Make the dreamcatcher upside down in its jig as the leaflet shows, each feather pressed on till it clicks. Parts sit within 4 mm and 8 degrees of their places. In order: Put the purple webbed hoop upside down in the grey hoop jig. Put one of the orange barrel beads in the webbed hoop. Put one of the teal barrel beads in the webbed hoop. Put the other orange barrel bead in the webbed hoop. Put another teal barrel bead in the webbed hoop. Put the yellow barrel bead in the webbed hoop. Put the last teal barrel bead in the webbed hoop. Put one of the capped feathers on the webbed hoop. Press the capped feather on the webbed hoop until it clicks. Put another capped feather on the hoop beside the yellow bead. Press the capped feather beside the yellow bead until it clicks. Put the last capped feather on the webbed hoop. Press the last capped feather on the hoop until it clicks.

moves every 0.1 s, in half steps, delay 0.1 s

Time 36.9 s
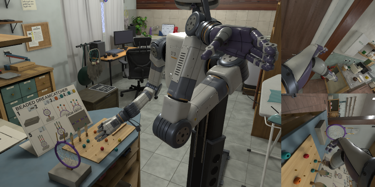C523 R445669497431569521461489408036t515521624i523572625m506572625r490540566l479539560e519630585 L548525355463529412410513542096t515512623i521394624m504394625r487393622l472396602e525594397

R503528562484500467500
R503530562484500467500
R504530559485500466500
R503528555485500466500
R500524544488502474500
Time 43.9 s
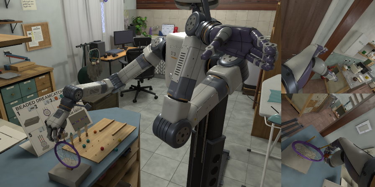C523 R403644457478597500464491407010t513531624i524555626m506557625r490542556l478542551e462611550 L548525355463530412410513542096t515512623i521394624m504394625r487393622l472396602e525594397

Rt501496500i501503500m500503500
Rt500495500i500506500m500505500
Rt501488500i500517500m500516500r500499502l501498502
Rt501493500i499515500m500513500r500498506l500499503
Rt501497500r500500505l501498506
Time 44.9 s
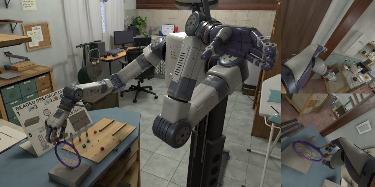C523 R403644457478597500464491407036t515521625i524572626m506573625r490541563l478540557e462611550 L548525355463530412410513542096t515512623i521394624m504394625r487393622l472396602e525594397

R500450500r500500502l500500501
R502438503r500500502
R506444515
R510464535501502502500l501499501
R516488560
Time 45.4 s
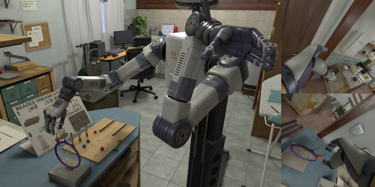C523 R404631459477597500463491407036t515521625i524572626m506573625r490541566l478540559e459607551 L548525355463530412410513542096t515512623i521394624m504394625r487393622l472396602e525594397

R523512580500504503500
R527538589500504503500
R527560589500504503500
R527578582e546500588
R523586572501504502500e547498575
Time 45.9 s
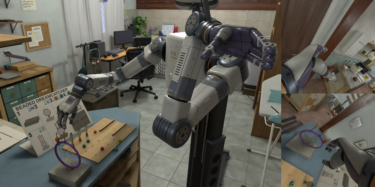C523 R410639480474597500461490409036t515521625i524572626m506573625r490541566l479539560e466608572 L548524355463529412410513542096t515512623i521394624m504394625r487393622l472396602e525594397

R520590565500504503500
R519594563500504503500
R518598559501504504500
R517598554501504504500
R517592547500504503500
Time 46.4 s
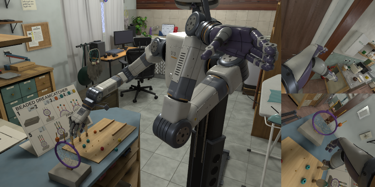C523 R415664497472596501458489410036t515521625i524572626m506573625r490541566l479539560e479609587 L548525355463530412410513542096t515512623i521394624m504394625r487393622l472396602e525594397

R512582541501504502500
R508562529501502502500
R506542515
R503522508
R501512504
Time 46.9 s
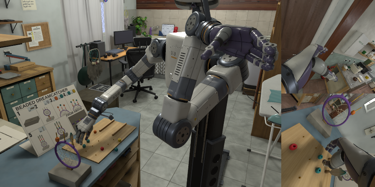C523 R418681505470595502456488411036t515521625i524572626m506573625r490541566l479539560e486612590 L548525355463530412410513542096t515512623i521394624m504394625r487393622l472396602e525594397

hold
hold
hold
R500516500t500506500i500494500m500495500
R501532502
R501536502i500493500m500495500
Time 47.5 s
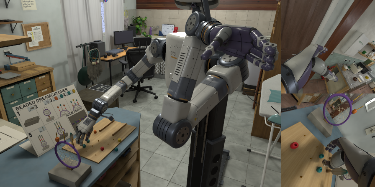C523 R418683505470595502456488411034t515522625i524571626m506572625r490541566l479539560e486613590 L548525355463530412410513542096t515512623i521394624m504394625r487393622l472396602e525594397

R501530502t500505500i500493500m500495500
R500518500t500505500i500493500m500495500
Rt500505500i500493500m500495500
Rt501505500i500493500m500495500
Rt501506500i500493500m500495500
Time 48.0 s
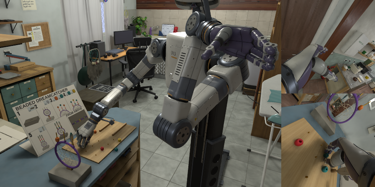C523 R418688506470595502456488411017t514530625i524560626m506563625r490541566l479539560e487615588 L549525355463529412410512542096t515512623i521394624m504394625r487393622l472396602e525594397

Rt501506500i500493499m500495500
Rt501504499i499497499m500499499
Rt502509497i499497498m500498498r500500498l500500499
Rt502513495i498495497m500496497r500500497l500500497
Rt503514496m500495498l501500497
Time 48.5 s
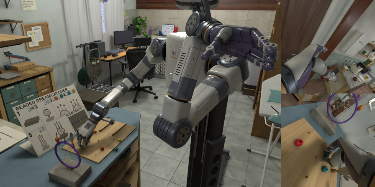C523 R418688506470595502456489411011t514531625i524555626m506560625r490541566l479539559e487615588 L549525355463529412410513542096t515512623i521394624m504394625r487393622l472396602e525594397

R500500500i498493498m500494498r500500497
R500484500r500500497l501501497
R499462496t502510497i499494498
R499436486t501508498m500496498r500500497l500500498
R498418474500498500500r500500497l500500498
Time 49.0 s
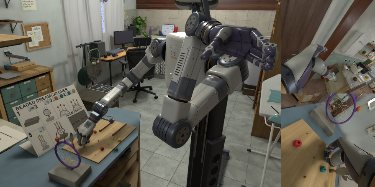C523 R418685505470595502456488411010t514533624i524556626m506560625r491540561l479540555e487614589 L548525355463530412410513542096t515512623i521394624m504394625r487393622l472396602e525594397

R495404462500496500500l500500498
R496398454500496500500i499496499m500496499r499501498l500501498
R497400448500496500500
R496402444
R495404439500496500500i499495498r500501499l500501499
